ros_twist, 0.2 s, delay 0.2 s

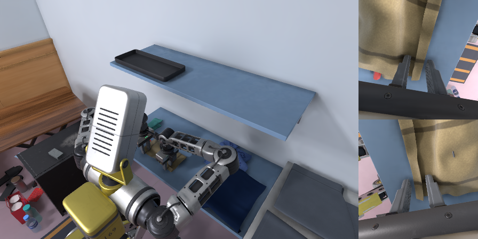R 329 34 18, 0 7 -100, 100 -1 0, 27. L 335 198 17, -1 -4 -100, -100 1 1, 28. Base. Camera -152 -477 873, 59 51 -63, 64 -76 -3

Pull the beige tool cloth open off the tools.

right_twist: {linear: {x: 0.001, y: 0.001, z: -0.013}, angular: {x: 0.00, y: 0.00, z: 0.00}}
right_gripper: {position: 0.027}
left_twist: {linear: {x: -0.004, y: 0.000, z: -0.007}, angular: {x: 0.00, y: 0.00, z: 0.00}}
left_gripper: {position: 0.028}
cmd_vel: {linear: {x: 0.000, y: 0.000}, angular: {z: 0.00}}
